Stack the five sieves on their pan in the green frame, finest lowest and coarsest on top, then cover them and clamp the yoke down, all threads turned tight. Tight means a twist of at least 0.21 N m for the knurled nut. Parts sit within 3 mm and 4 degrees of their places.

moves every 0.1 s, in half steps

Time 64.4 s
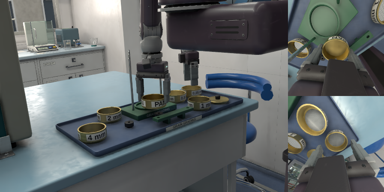C516 R543573556500600500486500599094e562457522 L505573492499600499593501462082e510450468

L502504565
L477502561
L464502555
L465500549
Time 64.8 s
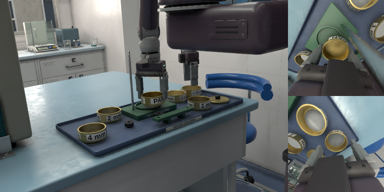C516 R543573556500600500486500599094e562457522 L502574505500600500593499462082e508457471

L471498539
L484498521
hold
hold
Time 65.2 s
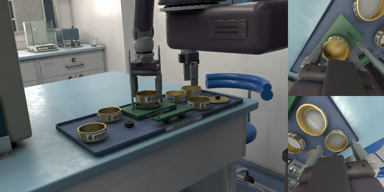C516 R543573556500600500486500599094e562457522 L498574511500600500593500462082e507460472

hold
L499504493
L501510489
L500514491
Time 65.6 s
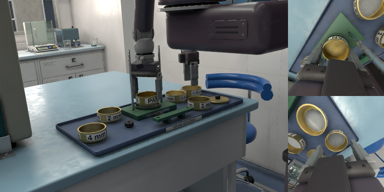C516 R543573556500600500486500599094e562457522 L498576510500600500593500462082e507460472

L500512496
L499510497
L501510498
hold
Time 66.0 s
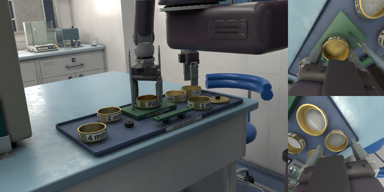C516 R543573556500600500486500599094e562457522 L498579510500600500593500462082e506463472

hold
R503520499
R504542500 L499500497
R503546499
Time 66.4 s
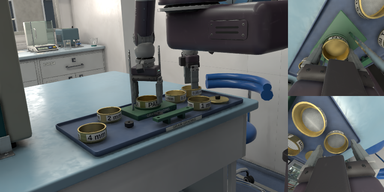C516 R544578556500600500486500599094e562462523 L498579510500600500593500462082e507463472

R501538498
R499522497
hold
hold
